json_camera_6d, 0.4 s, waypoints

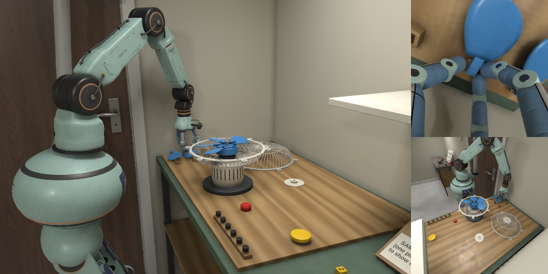R -89 50 1530, 3 96 26, -95 11 -31, 14, tips 0 -26 147, 8 5 146, -8 5 146. Base. Camera 494, -3 -96 -27
{"arm": {"position": [-0.089, 0.050, 1.530], "rotation": [0.325, 0.241, -0.914, -0.945, 0.111, -0.306], "gripper": 0.014, "thumb": [0.000, -0.026, 0.147], "index": [0.008, 0.005, 0.146], "middle": [-0.008, 0.005, 0.146]}, "base": [0.000, 0.000, 0.000]}

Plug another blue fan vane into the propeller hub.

{"arm": {"position": [-0.090, 0.050, 1.529], "rotation": [0.321, 0.244, -0.915, -0.947, 0.111, -0.302], "gripper": 0.006, "thumb": [0.000, -0.021, 0.147], "index": [0.004, 0.002, 0.146], "middle": [-0.004, 0.003, 0.146]}, "base": [0.000, 0.000, 0.000]}
